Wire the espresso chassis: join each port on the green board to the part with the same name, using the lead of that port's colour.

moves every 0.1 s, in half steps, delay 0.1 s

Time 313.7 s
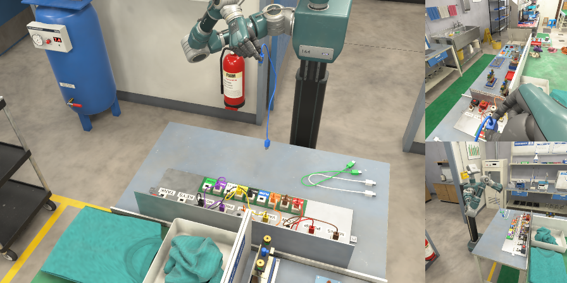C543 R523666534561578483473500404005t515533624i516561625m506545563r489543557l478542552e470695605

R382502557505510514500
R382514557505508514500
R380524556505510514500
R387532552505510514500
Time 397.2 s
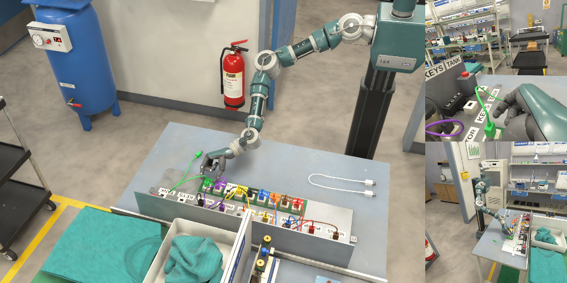C543 R479779506463567435407481533019t512522625i515569626m506543573r490540565l478540558e543717598

R510412529t502503500r500500501
R510412526t502504500
R509424522t502504500l500499501
R506450510500498500500
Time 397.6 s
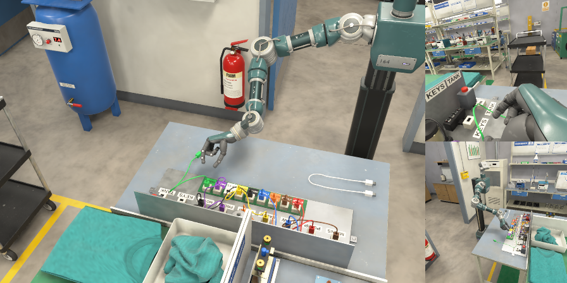C543 R481763511463567435407481533017t514524625i515569626m506544574r490540566l479540559e540707608

hold
R503496500
hold
hold
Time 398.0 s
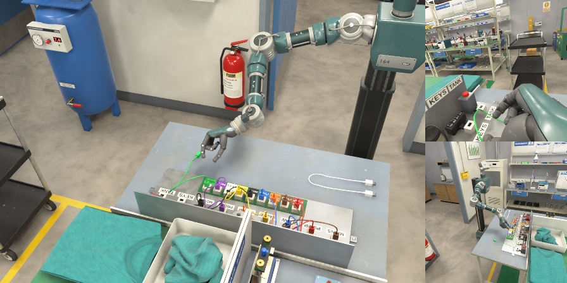C543 R481759512464567435407481532016t515525625i515569626m506544574r490540566l478539560e539703610

B500497500
B500490499
B500481499
B499473499
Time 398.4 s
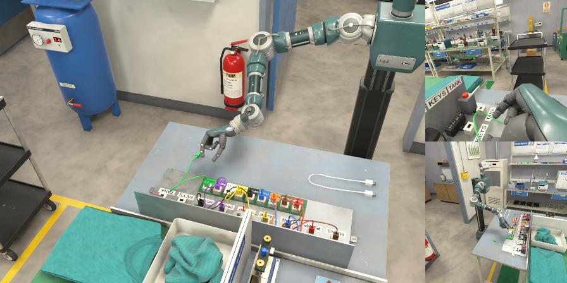C543 R479758512464567435407481532016t515525625i515569626m506544574r490540566l478539560e538703611

B499466499
B499460499
B500456499
B500454499
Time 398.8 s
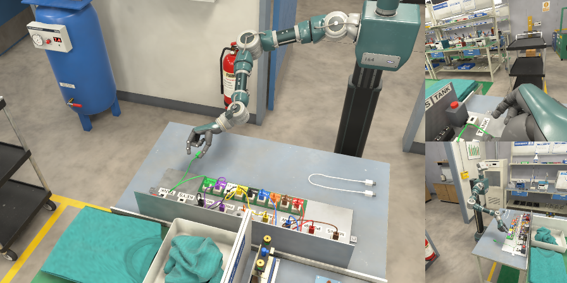C543 R465759518464567435407481533016t515525625i515569626m506544574r490540566l478539560e526703616

B499453499
B499454499
B499456499
B500460499
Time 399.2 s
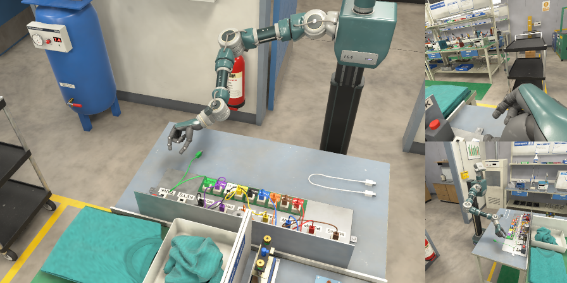C543 R444759526463567435407481533016t515525625i515569626m506544574r490540566l478539560e504703624

B499465499
B499471499
B499479499
B500487500
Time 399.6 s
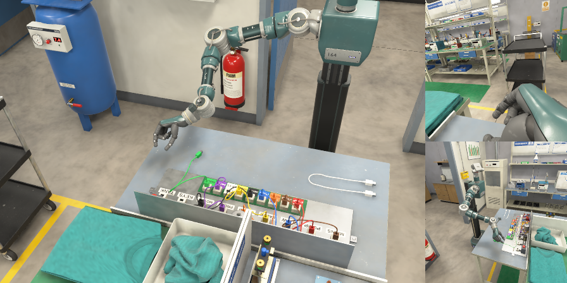C543 R433759530463567435408481533016t515525625i515569626m506544574r490540566l478539560e494703628

hold
hold
hold
hold
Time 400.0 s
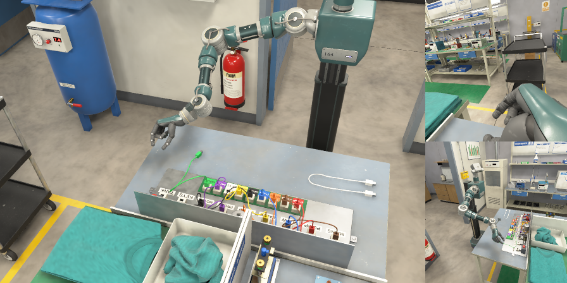C543 R432758531463567436408481533016t515525625i515569626m506544574r490540566l478539560e491703629

hold
hold
hold
hold
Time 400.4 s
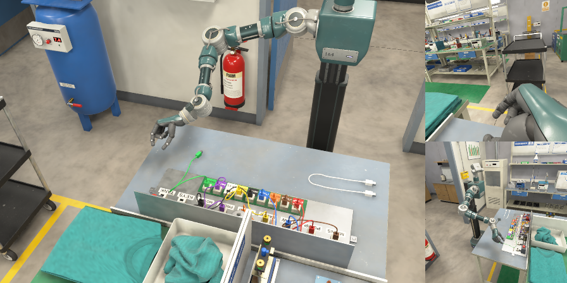C543 R432759531463567435408481533016t515525625i515569626m506544574r490540566l478539560e491703629

R518504508510512496500
R535510514520524490500t500496500i500504500
R556520523534530466500
R569530532545532446500
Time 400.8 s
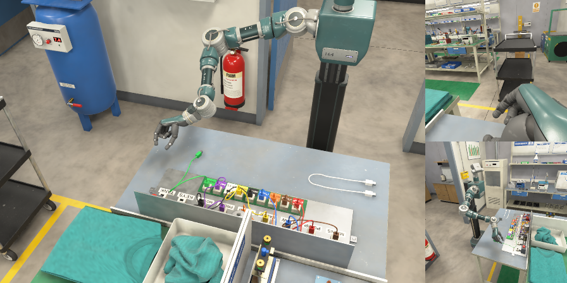C543 R437761534463578450411485543020t515522625i515571626m506544574r490540566l478539560e491705626

R579538534555528439500
R580544535561522442500
R578550532563516448500
R574554530562512452500
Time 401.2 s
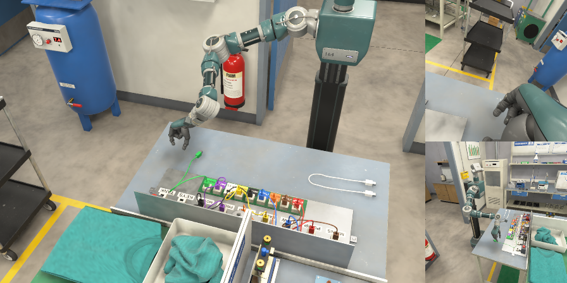C543 R451770542489598485416499554022t515521625i515572626m506544574r490540566l478539560e492707618

R562554527550510463500e517526433
R548548524535506476500
R530538516519504488500
R517528509
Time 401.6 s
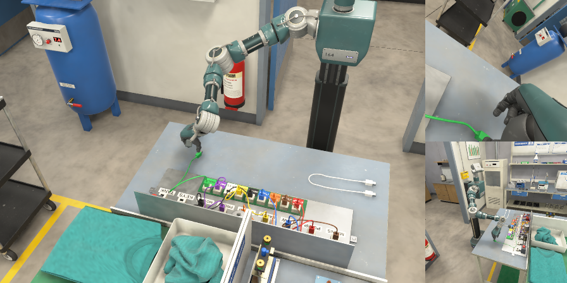C543 R463780548511598515419500559022t515521625i515572626m506544574r490540566l478539560e495713606

R507516505
hold
hold
hold
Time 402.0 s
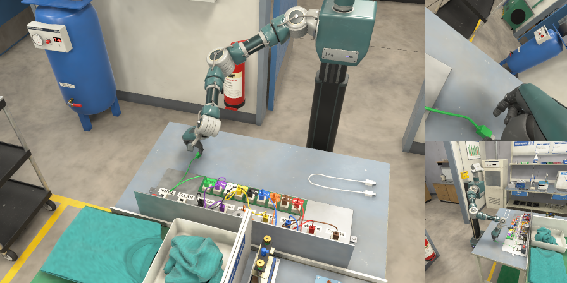C543 R465783548512598517420500560022t515521625i515572626m506544574r490540566l478539560e496715604

R508512509500498500500
R513526515500496500500t500502500i500498500
R512534516
R507530507
R503524503
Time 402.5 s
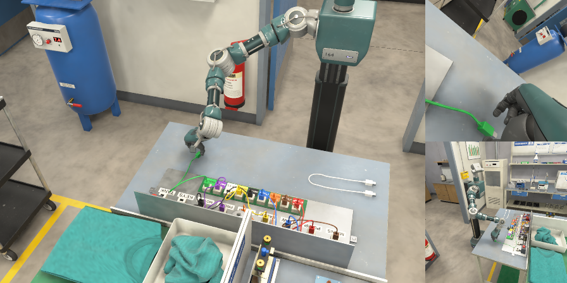C543 R466788550512598517419500558020t515522625i515571626m506544574r490540566l478539560e496716606

R503518500t500501500i500498500
R503510503t500506499i500493499m500500499r500500499l500500499
R503504503t500502500i500498500m500499500r500499500l501500500
R501500501r500500501
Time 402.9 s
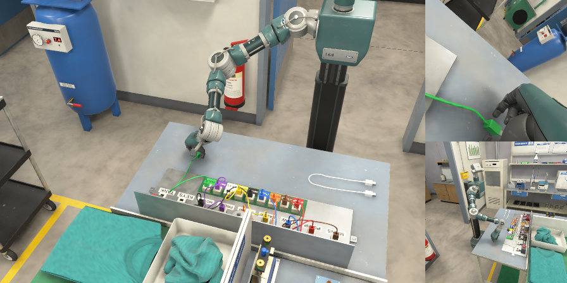C543 R466792551512598517419500558017t515524625i515569626m506544574r490540566l478539559e497718605

Rm500500501r500500501
Rt500505500i500494500
hold
Rt500506500i500493500
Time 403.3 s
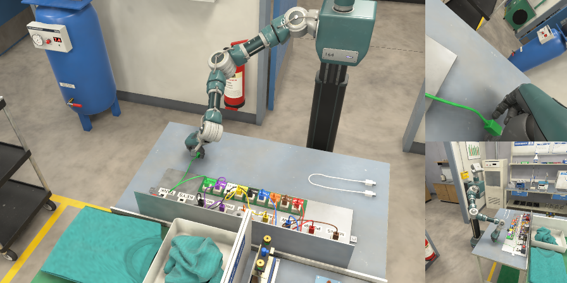C543 R466792551512598517419500558012t515528625i515566626m506543574r490540567l479539560e497718605

Rt500505500i501493500
Rt500505500i501493500
Rt500505500i501493500
Rt500503499i500495498r500500499
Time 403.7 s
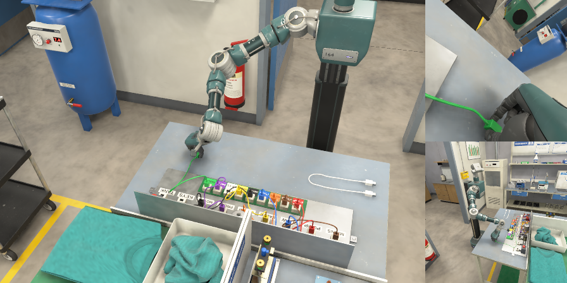C543 R466792551512598517419500558004t515533625i516559627m506544575r490540567l479539560e497718605

Rt500508497i501491496m500500498r500500498l500500499
Rt501513495i502487494m500500497r500500497l500500497
Rt501514495i502487495m500500497r500500497
Rm500500497r500500497l501500497
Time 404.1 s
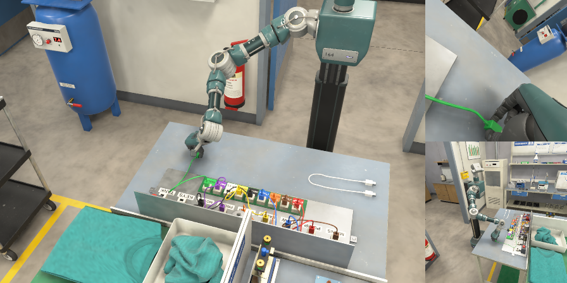C543 R466792551512598517419500558002t515533624i516557625m506544572r490540564l479539557e497718605

Rm500500497r500500497
Rm500500497r500500497l501501498
Rm500500497r500500497l500500498
hold
R503496503497496506500m500500497r500501497l500500498
R504490504495490513500
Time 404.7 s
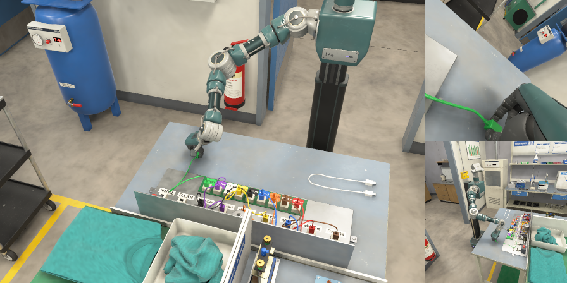C543 R466792551512598517419500558002t515533624i516557625m506544568r490540559l479539554e497718606

R502486509490478525500
R504484510484466536500m500500497r499501498l500501499
R503484516481458544500
R505488517479454549500
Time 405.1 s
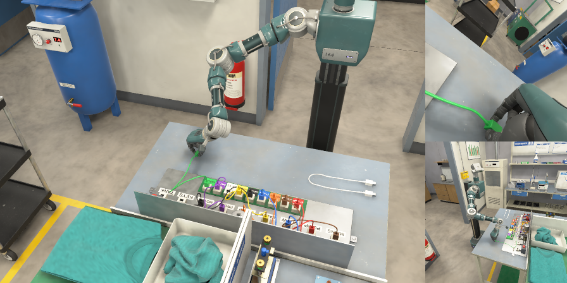C543 R465790551495599511412490546002t515533624i516557625m506544565r490541557l479540552e495716613

R505494517478454550500m500501499r500502499l500501499
R503498516478454550500
R502500517478452550500
R501504518478452550500
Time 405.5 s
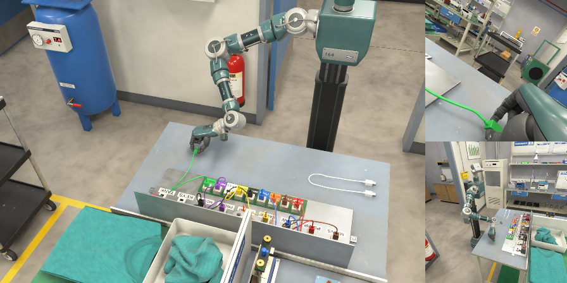C543 R464788554461592489409464520003t515534624i516557625m507545563r490543556l478541551e493713625

R498508518478452550500e504502526
R496510517478454550500
R498508515481458544500
R499508511486468535500
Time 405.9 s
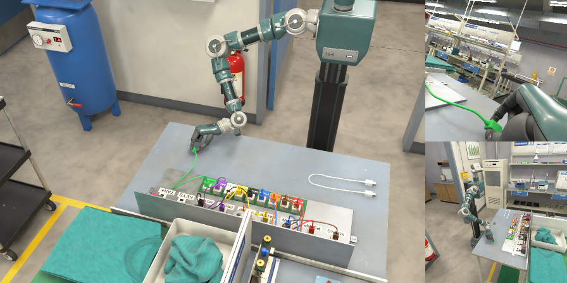C543 R463789556441571460423436499003t515534624i516557625m507545563r490543556l478541551e494713631

R500502506490480522500t501507498i501493498
R501500501495490510500t501500500i500499500
Rt500499500i500501500
Rt500498500i500501500
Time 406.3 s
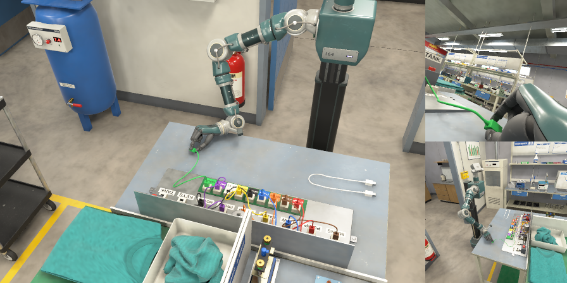C543 R462790557439557445436424492004t515533624i516558626m507545563r490543556l478541551e496716632

Rt500498500i500502500
Rt500498500i500503500
Rt499494500i499508500m500498503r500499504l500500502
Rm500499503l500499503
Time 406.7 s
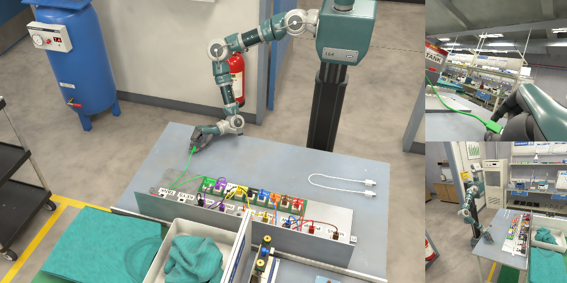C543 R462790557439557445436424492008t515530624i516561626m507545563r490543556l478541551e496716632

Rt500496500m500499507r500498507l501498506
hold
Rr500500503l500500503
Rt500497500m500500502r500500502l500500502
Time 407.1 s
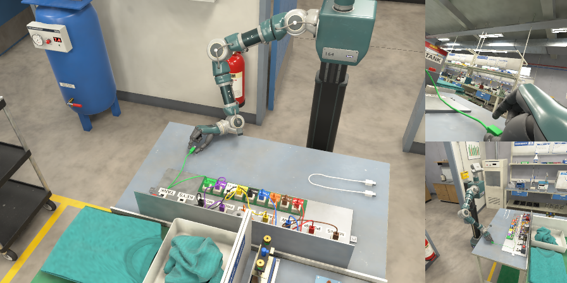C543 R462790557439557445436424492014t515527624i515568626m507544570r490541563l479539557e496716632

R507496505m500500502r500500502l500500502
R511490509t500497501
R518484514t500492501i500505500m500500502
R522478518t500495500m499500502r500499501
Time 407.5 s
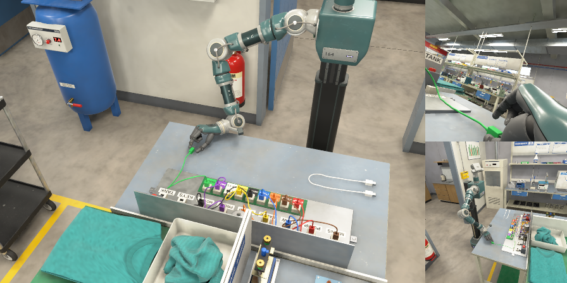C543 R463789558439557445436424492016t515525624i515568626m507543572r490541565l478539559e495715632

R519478515507500499500t500498500m499500502
R508480506521500497500
R502482496537500493500m500500501
R500480492551500491500t500501500
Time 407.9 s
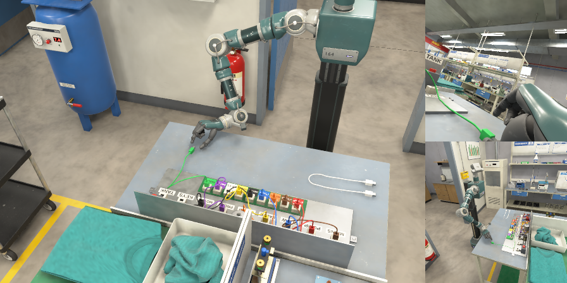C543 R466786560439561449435425487023t515520625i515572626m506543574r490540566l478539559e494711635

R501480489559500490500
R499482487563500489500
R496488487563500489500
R495494486563500489500
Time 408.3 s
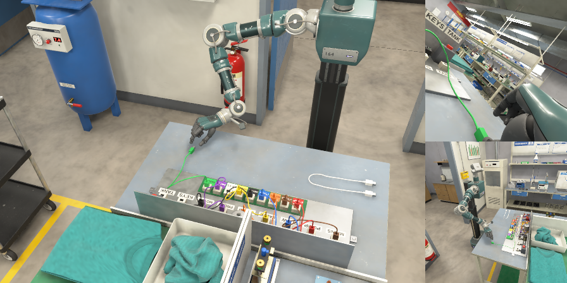C543 R466783559444580478430440461022t515521625i515573626m506543574r490540566l478540559e492702637

R494500484563500489500
R492504483563502489500e495506462
R492506483563502489500
R492510483561500490500
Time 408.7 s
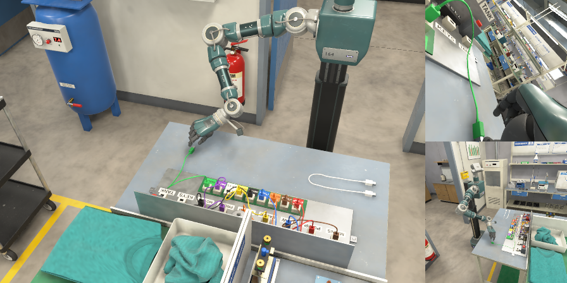C543 R464783558451586515426468441022t515521625i515573626m506543574r490540566l478540559e491701632

R494514487553500490500
R495510491539500492500
R497504494523500495500
R501500499510500499500
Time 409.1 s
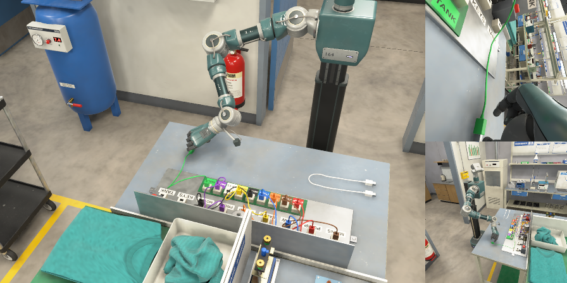C543 R462786555458577547424499435022t515521625i515573626m506543574r490540566l478540559e491706620

R501498501
R501498501
hold
R500498500499508499500
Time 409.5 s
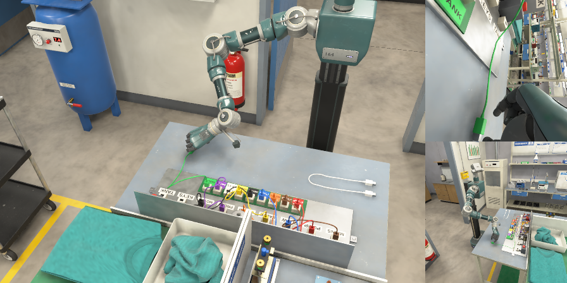C543 R462786555458576549424500435022t515521625i515573626m506543574r490540566l478540559e491707620

R499492501493520495500
R494486500486538491500
R490480501479556489500
R486476499474568489500
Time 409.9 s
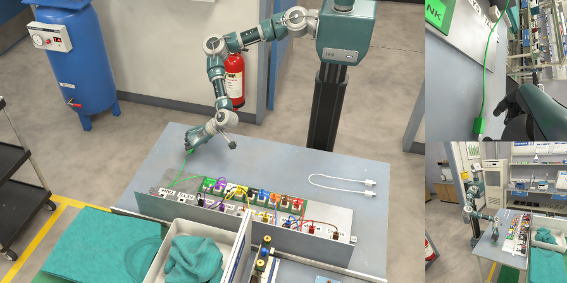C543 R462784555471581551413500450022t515521625i515573626m506543574r490540566l478540559e492707619

R486476502472572490500
R486476505472572493500
R486478505472570499500e501498486
R486486505472570501500
